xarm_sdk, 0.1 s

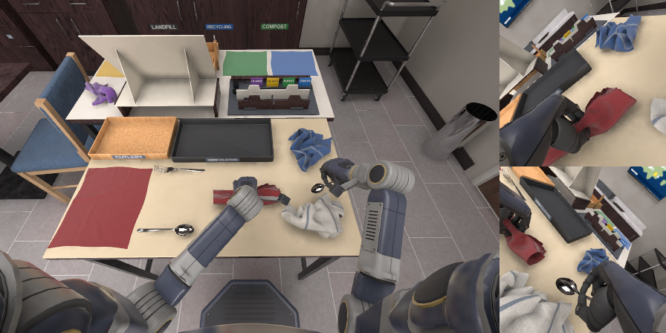R 443 -249 97, 0 0 -100, 94 35 0, 0, tips 18 38 107, 19 51 108, 7 45 64, -10 42 57, -22 41 52. L 430 -4 20, -1 0 -100, -100 -1 1, 4, tips 16 -39 122, 21 -58 125, 4 -57 124, -13 -56 122, -28 -57 110. Base. Head 0 56. Camera 103 -1 707, 56 0 -83, 0 -100 0
right.set_servo_cartesian([442.5, -249.3, 97.3, -179.8, -0.1, 110.4])
right.set_gripper_position(0)
right.move_thumb(17.6, 38.2, 106.8)
right.move_index(19.1, 51.5, 108.2)
right.move_middle(6.6, 44.6, 64.4)
right.move_ring(-10.5, 42.5, 57.0)
right.move_little(-22.0, 40.9, 51.8)
left.set_servo_cartesian([430.4, -4.0, 20.0, 179.7, -0.1, -89.4])
left.set_gripper_position(34)
left.move_thumb(16.2, -38.9, 122.4)
left.move_index(21.0, -58.1, 124.9)
left.move_middle(4.0, -57.4, 124.4)
left.move_ring(-12.9, -55.6, 121.9)
left.move_little(-28.0, -56.9, 109.6)
base.move(0.0, 0.0, 0.0)
head.move(0.0, 56.1)

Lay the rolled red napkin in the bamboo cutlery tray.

right.set_servo_cartesian([442.4, -249.1, 97.5, -179.8, -0.1, 110.4])
right.move_thumb(18.7, 42.8, 104.4)
right.move_index(19.6, 49.3, 107.1)
right.move_middle(6.6, 44.7, 64.3)
right.move_ring(-10.7, 42.7, 56.9)
right.move_little(-21.7, 40.8, 51.7)
left.set_servo_cartesian([431.5, -4.4, 27.6, 180.1, -0.1, -89.4])
left.set_gripper_position(0)
left.move_thumb(17.2, -50.1, 118.3)
left.move_index(20.8, -50.5, 122.6)
left.move_middle(4.0, -55.1, 123.9)
left.move_ring(-12.9, -54.0, 121.8)
left.move_little(-28.0, -55.4, 109.6)
